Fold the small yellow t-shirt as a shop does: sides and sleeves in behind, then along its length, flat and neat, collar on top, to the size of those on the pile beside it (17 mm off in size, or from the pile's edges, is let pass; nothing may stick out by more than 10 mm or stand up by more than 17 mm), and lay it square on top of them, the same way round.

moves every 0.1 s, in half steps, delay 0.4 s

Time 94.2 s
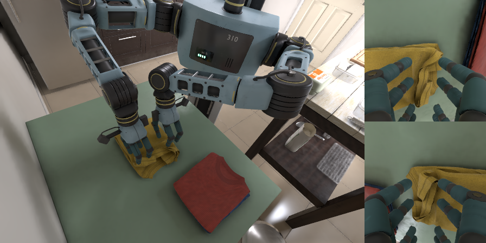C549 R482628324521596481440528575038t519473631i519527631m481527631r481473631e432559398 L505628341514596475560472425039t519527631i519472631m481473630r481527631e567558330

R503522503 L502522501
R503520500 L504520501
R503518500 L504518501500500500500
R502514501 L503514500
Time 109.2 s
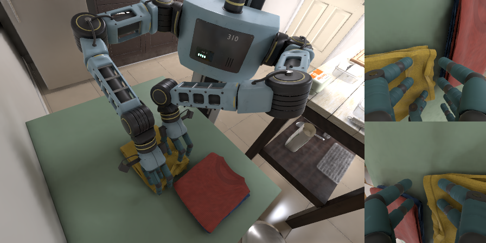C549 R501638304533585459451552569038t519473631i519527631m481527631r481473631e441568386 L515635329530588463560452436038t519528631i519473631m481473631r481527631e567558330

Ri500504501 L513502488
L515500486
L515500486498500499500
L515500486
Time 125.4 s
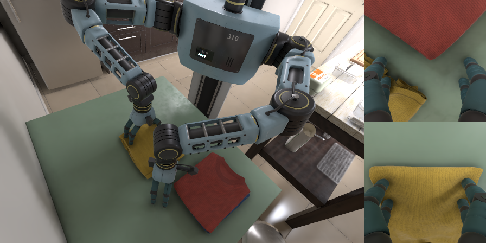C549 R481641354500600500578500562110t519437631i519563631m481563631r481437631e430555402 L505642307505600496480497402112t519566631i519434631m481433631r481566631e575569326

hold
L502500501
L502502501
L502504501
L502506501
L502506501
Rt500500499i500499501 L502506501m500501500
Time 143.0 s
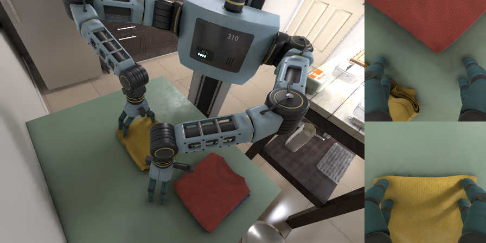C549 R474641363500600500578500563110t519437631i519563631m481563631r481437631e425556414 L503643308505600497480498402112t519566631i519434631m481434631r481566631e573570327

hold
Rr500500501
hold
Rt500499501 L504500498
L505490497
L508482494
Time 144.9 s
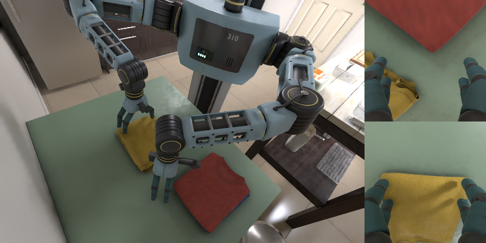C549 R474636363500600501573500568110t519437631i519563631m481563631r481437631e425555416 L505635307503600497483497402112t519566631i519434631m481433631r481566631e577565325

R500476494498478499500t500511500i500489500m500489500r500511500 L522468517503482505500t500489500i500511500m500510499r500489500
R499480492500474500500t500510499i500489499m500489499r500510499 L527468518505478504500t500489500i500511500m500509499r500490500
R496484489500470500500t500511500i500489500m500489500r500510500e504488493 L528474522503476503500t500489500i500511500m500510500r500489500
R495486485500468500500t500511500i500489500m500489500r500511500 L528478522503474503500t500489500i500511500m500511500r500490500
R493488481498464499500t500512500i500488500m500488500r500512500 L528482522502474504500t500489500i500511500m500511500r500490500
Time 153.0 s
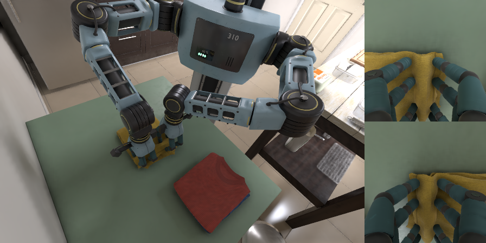C549 R485641327503600504438499578023t519486632i519525632m481522632r481483631e442559384 L506642344496600497562500422029t519517632i519471631m481475631r481518631e579568324

R502506501t500501499m500494499r500506499 Lt500495500r500494500
Ri500499499m500498499r500506499 Lt500495500i500499501r500494500
Ri500499500r500506499 Lt500495500r500494500
Rr500506499 Lt500494499r500493499
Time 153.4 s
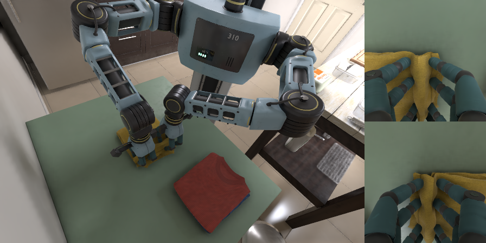C549 R485641327503600504437499578017t519492632i519525631m481519632r481487631e442559384 L506642344496600497562500422024t519511631i519470630m481474631r481513631e579568324

Ri500500501m500499500r500504500 Lt500493499r500493499
Rt500510496i500485496m500484495r500514493 Lm500500501r500493499
Rt500519490i500471489m500470486r500527483 Lt500497499r500495499
Rt500525485i500461480m500461477r500535473 Lt500490495i500517497m500517496r500484492
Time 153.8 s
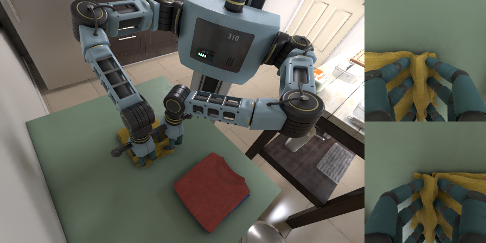C549 R485641327503600503437499578019t519491631i519526631m481519631r481491632e442559384 L506642344496600497562500422020t519506632i519470631m481473631r481508632e579568324

R500506500m500463477r500534474 Lt500481488i500532489m500532487r500472480
Lt500476483i500541481m500541479r500465471
R500506500i500467482 Lt500479485i500537482r500468474
Lt500480486m500537481r500469475
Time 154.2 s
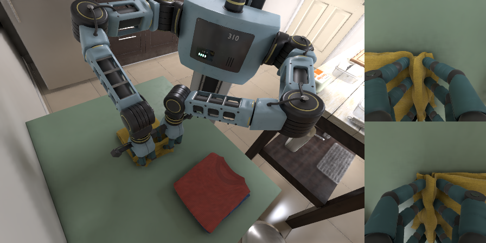C549 R485641327503600504437499578007t519496629i519520630m481516630r481494630e442559384 L506641344496600497562500422015t519502631i519471631m481474631r481503631e579568324

hold
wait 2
R502506501 L503506500
hold
hold
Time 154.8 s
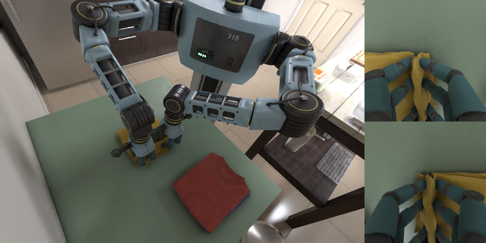C549 R485641327503600503437499578007t519497629i519519629m481516630r481494630e442559384 L506642344496600497562500422005t519498628i519476630m481478630r481499629e579568324

hold
L503508500
hold
L503506500
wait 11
R500504500 L503502500
R499498502500502497500 L503496500
R499494502 L503490500
R499488502 L502486501m500536481
R499482502 L500482503
R500478503 L500478503
R500476503 L499476504
R500474503 L499474504
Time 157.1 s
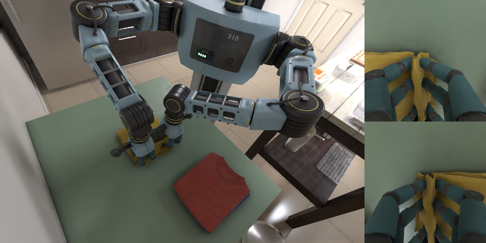C549 R485641327504600504438500578007t519497629i519519629m481515630r481494630e442559384 L506641344496600497562500422005t519498629i519476630m481478630r481499629e580568324

R500474503 L499474504
R500472503 L500472503
R499470504 L500470503
R498468506 L500468506499500502500
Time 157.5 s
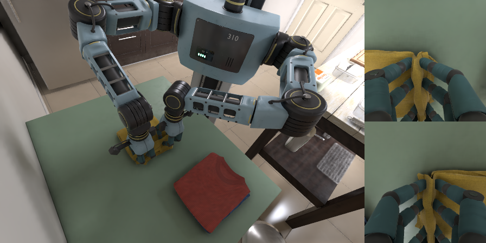C549 R484637327505600503438500578006t518497629i519519629m481515630r481494630e441557385 L506637344496600497562500422005t519498629i519476630m481478630r481499629e579566324

R498466506 L499466507
R499464504 L498464506
R497460503 L499462504
R498460506 L498460506
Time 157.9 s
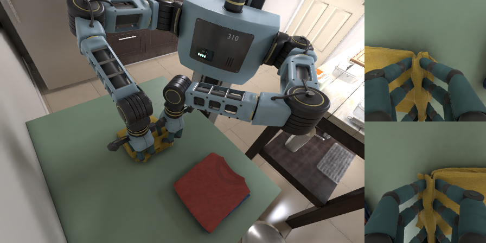C549 R484632328505600503438500578006t518497629i519519629m481515630r481494630e440555387 L505632344496600496562500422005t519498629i519476630m481478630r481499629e579563324

R498458506501500498500 L499460507
R498460506 L499460507
R499470504 L499470504
hold
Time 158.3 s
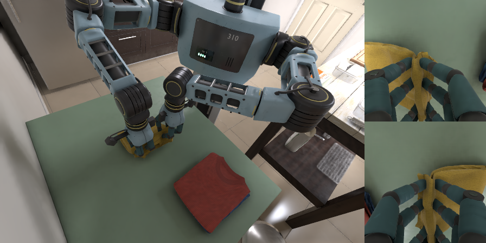C549 R483626328505600503438500578006t518497629i519519629m481515630r481494630e439552388 L505626345495600496562500422005t519498629i519476630m481478630r481499629e579560324

hold
hold
hold
hold
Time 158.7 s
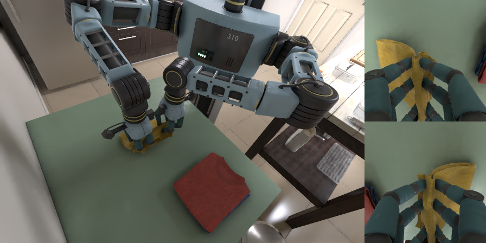C549 R483620329505600504438500578006t518497629i519519629m481515630r481494630e438551390 L504620346496600496562500422005t519498629i519476630m481478630r481499629e579558324

R500482503 L504482501
R499464504499500502500 L506466500499500502500
R500452503 L505454497
R502450501 L504450498
R503450500 L504452498
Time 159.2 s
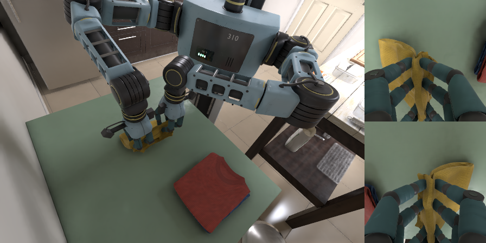C549 R482619329505600504438500578006t518497629i519519629m481515630r481494630e438550390 L504619346496600496562500422005t519498629i519476630m481478630r481499629e579558324

R501452498503502500500 L504452498
R501456498 L505456497500502500500
R501456498 L504456498
R503460500500502500500e507480501 L504458495
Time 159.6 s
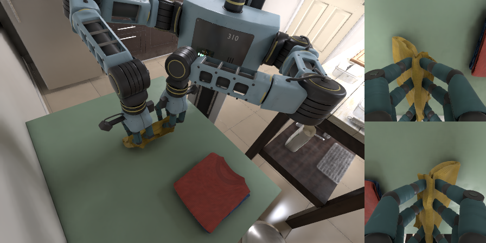C549 R482610329505600503438500578006t518497629i519519629m481515630r481494630e438547391 L505610345495600496562500422005t519498629i519476630m481478630r481499629e580554324

R503460500 L504460495500502500500
R503462497500504500500 L504464495500504500500
R503464497500504500500 L504466495
R501466496500508500500 L505466491497506500500
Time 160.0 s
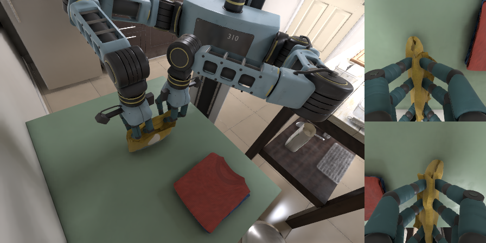C549 R482604329505600504439500579006t518497629i519519629m481515630r481494630e439544391 L505604344495600496562500421005t519498629i519476630m481478630r481499629e581551325

R502466494498510499500 L506466487497510500500
R501466493496514499500 L509466481497516497500
R501466490496518499500 L511466475495520496500
R499470489494524498500 L511468470494524498500
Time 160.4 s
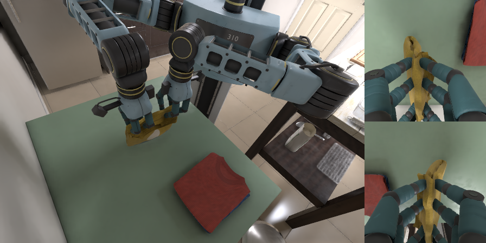C549 R482598328506600504441500580006t518497629i519519629m481515630r481494630e440542391 L505598343494600496560500420005t519498629i519476630m481478630r481499629e582549325

R501472487494528498500 L512472465493526496500
R502478486493530496500 L513478461493528496500
R502482486493530496500 L513482458493530496500
R503488484493530496500 L513488455493530496500
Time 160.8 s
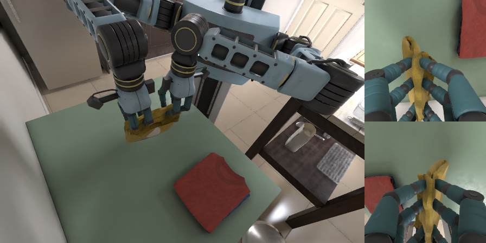C549 R482592326507600501449503586006t518497629i519519629m481515630r481494630e440540392 L507592339495600494551497414005t519498629i519476630m481478630r481499629e583547325

R505490483494532498500 L513492455493530499500
R506494481493534499500 L514494451493532499500
R507496480493536499500 L514494445493536499500
R508496475493538499500 L515494441491538498500
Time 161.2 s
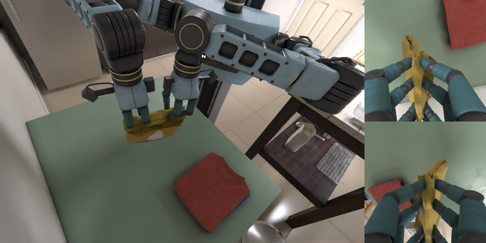C549 R482589323509600496465507593006t518496629i519519629m481515630r481494630e440539393 L508589331496600491535493407005t519498628i519476630m481478630r481499629e585546325

R510496474493538499500 L514496438491540498500
R512496474492540501500 L514496435490540499500
R515496474492542501500e520484486 L516496434492540501500
R518496473492542501500 L514496432492542501500
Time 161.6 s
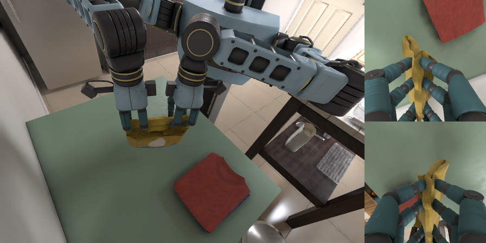C549 R483588319508599490485511598006t518497629i519519629m481515630r481494630e442538392 L510588322495599488515489402005t520498628i519476630m481479630r481499629e589546324

R521496470492542501500 L514496432492542501500
R521498470492540501500 L513498434492540501500
R522496472492540501500 L513498434492540501500
R522496472493538502500 L512498438493538502500
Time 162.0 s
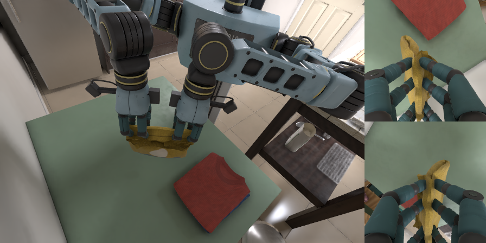C549 R485588314505599484509515598006t518496629i519518629m481515630r481494630e445536389 L512588310491599485492485402005t520497628i519477630m481479630r481499629e592547323

R524496473493536502500 L512496441493536502500
R525498471495532503500 L512496444493534502500
R525498474495530503500 L514498448493530502500
R525500474496528502500 L514498451495528503500
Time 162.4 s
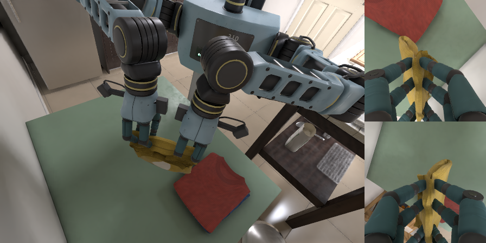C549 R489588309500598479531519593006t518497629i519518629m481515630r481494630e449534386 L514587299487598484469481407004t520497628i519477630m481479630r481499629e595549322

R527500476496526502500 L513500455495526503500
R528502474496526502500 L513500455496526502500
R528502474495524503500 L513502455496524502500
R527504473495524503500 L513502455496524502500
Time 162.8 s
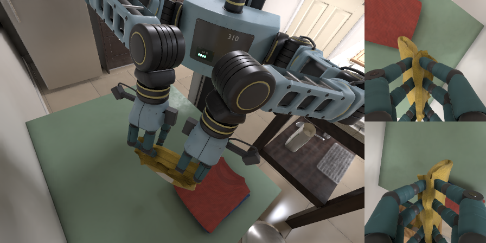C549 R493588303495597477547523585005t518497629i519518629m481515630r481494630e456533382 L516587289483597484453478415004t520497628i519477630m481479630r481499629e597550322

R527504473496524502500 L514504457495522503500
R527504473496522502500 L514506459496522502500
R527506476496520502500 L515506462497520503500
R524508479496518502500 L512508465497518503500
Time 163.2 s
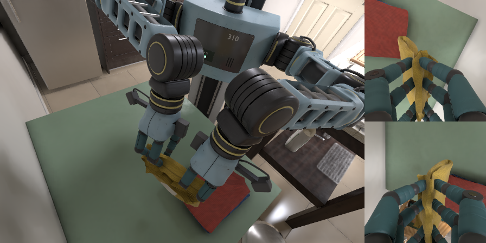C549 R498588298489597476560525576005t518497629i519518629m481515630r481494630e463533377 L518588280479597485440475424004t520497628i519477630m481479630r481499629e597551322

R521510482497516500500 L511508470496516502500
R519510485499512502500 L510508477497512500500
R515510489499510502500 L507508483497510500500
R512512492499508502500 L506512487
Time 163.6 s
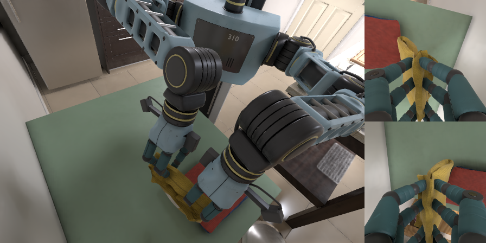C549 R502589293486596476568527569005t518497629i519518629m481515630r481494630e471534373 L521589274476596486433473431004t520497628i519477630m481479630r481499629e597553322

R510514495 L505514491497506500500
R505516497498504499500 L505516494
R507520498 L505518497500504500500
R507522501498504499500 L506522500500504500500
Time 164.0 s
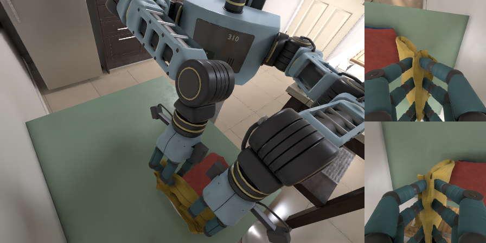C549 R505592290483596477572528564005t518497629i519518629m481515630r481494630e476536371 L522591269475596487429472436004t520497628i519477630m481479630r481499629e597554321

R506526502 L507526501
R507528504 L507528504
R506528505 L507528504
R503520505 L505520504
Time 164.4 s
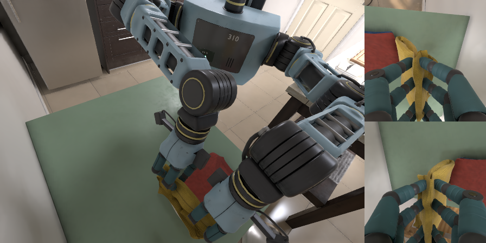C549 R506595290484596477573528562005t518497629i519518629m481515630r481494630e477538370 L523595268474596487427472437004t520497628i519477630m481479630r481499629e597555321

L502510504500502500500
R499502504
hold
hold
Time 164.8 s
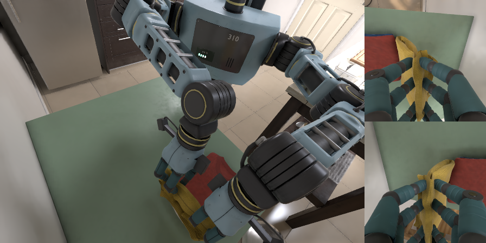C549 R507600290483596476573528562005t518497629i519518629m481515630r481494630e478540369 L524599268474596487427472438004t520497628i519477630m481479630r481499629e599558321

hold
hold
R497498503 L497496503
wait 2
L499498504
R499498504
hold
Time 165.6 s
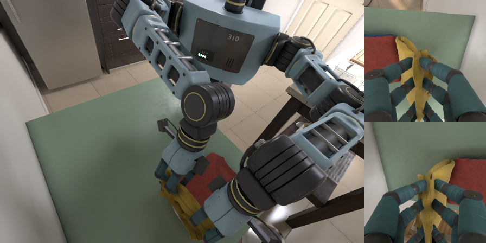C549 R507600290483596477573528562005t518497629i519518629m481515630r481494630e477540369 L524599268474596487427472438004t520497628i519477630m481479630r481499629e599558321

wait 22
R493500499500502500500 L494502498
R488500495 L488504492
R485504492 L485506490
R485506492 L487506491
R488506495500500500500 L488508495
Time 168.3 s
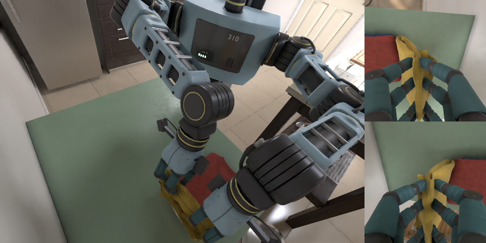C549 R507600290483596476573528562005t518497629i519518629m481515630r481494630e477540369 L524599268474596487427472438004t520497628i519477630m481479630r481499629e599558321

R493508499 L493508496498500499500
R496510502 L497510500
R499514502 L500512503
R500516503499500502500 L502516504
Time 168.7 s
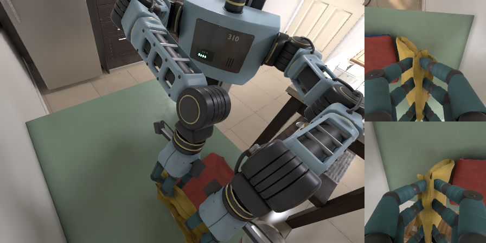C549 R505601288483596477574528562005t518497629i519518629m481515630r481494630e478541368 L521601266474596488427472438004t520497628i519477630m481479630r481499629e595558321

R503518505 L503518505499502502500
R503516508 L503518505
R503514508499502502500 L505514507497500503500
R505510510497502503500 L508508509
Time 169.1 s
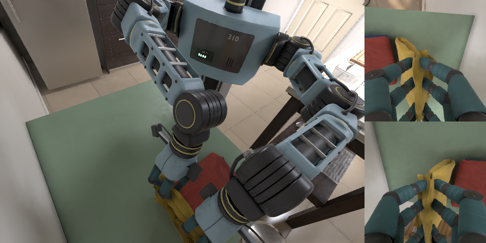C549 R504603288483596477573528562005t518497629i519518629m481515630r481494630e478543368 L521603266475596487427472438004t520497628i519477630m481479630r481499629e594559321

R509504511 L511504512
R514502515 L514502515499502502500
R518500519499500502500 L520500517497502503500
R521500521 L523500520
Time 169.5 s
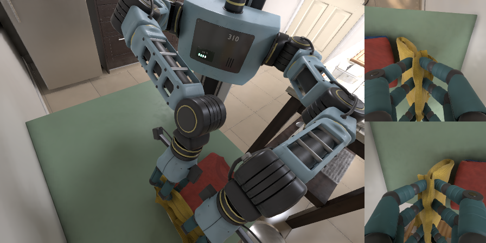C549 R505606288482596477573529562005t518497629i519518629m481515630r481494630e477543368 L521606266473595487427471438004t520497628i519477630m481479630r481499629e597561321

R523500523497500503500 L524500521
R524500524 L524500524499500502500
R521500524497500503500 L524500524
R521502524 L523500523497500503500
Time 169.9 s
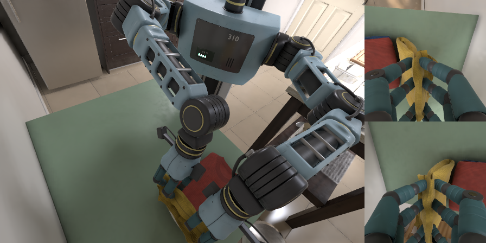C549 R507607290481595476573530561005t518497629i519518629m481515630r481494630e478542368 L524606268472595485427469439004t520497628i519477630m481479630r481499629e603561321

R521504521499500502500 L521502521
R521506521497500503500 L521504521497502503500
R521506521e511490502 L521506521497502503500
R521506521497502503500 L523508520497502503500
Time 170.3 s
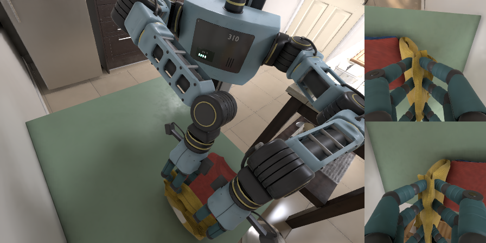C549 R511607294479594474572533561005t518497629i519518629m481515630r481494630e478540369 L528607272471594484428468439004t520497628i519477630m481479630r481499629e610562321

R521508521497502503500 L521508521497500503500
R520510523497500503500 L521510521497500503500
R518510521496500502500 L521510521497500503500
R518510521497500503500 L520512520497500503500
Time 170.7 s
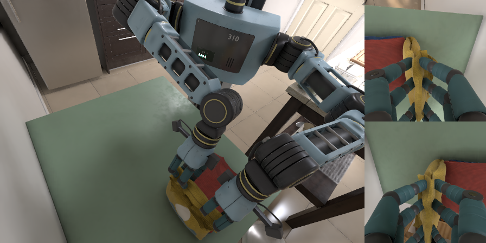C549 R516608297478594473572535560005t518497629i519518629m481515630r481494630e480538369 L532608275469593483428465440004t520497628i519477630m481479630r481499629e616563322

R518512519497500503500 L518512519497502503500
R518514519497500503500 L518512519496502502500
R518516519497502503500 L518514519
R518516519497502503500 L518516519496500502500
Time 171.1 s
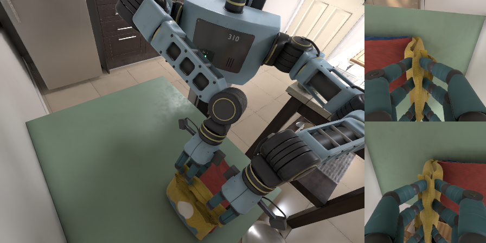C549 R519610300476593471571537560005t518497629i519518629m481515630r481494630e481537369 L536610278467593481429463440004t520497628i519477630m481479630r481499629e622564324

R518516519m500465478r500534474 L518516519497500503500
R517516517497500503500 L518516519497500503500
R517518517497500503500 L517516517
R515518519 L517518517497500500500
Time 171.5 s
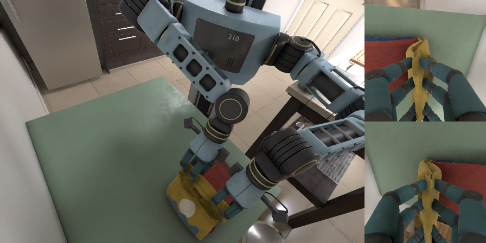C549 R523613303474592470570539559005t518497629i519518629m481515630r481494630e484537369 L539613281466592479429461441004t520497628i519477630m481479630r481500629e627565326

R515516519499500502500 L515518516497500500500
R515516516499500502500 L515516516496500502500
R515516516497500503500 L515516516
R515516516497502503500 L517516517e522496511
